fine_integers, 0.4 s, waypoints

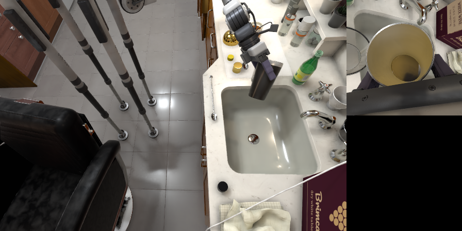R 723 -429 996, 44 -63 -64, -4 -73 69, 76. Camera 390 -857 1565, -4 48 -88, 99 -10 -9
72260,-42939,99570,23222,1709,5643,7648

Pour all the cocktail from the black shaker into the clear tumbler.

72727,-42151,99824,21301,2883,3599,6668
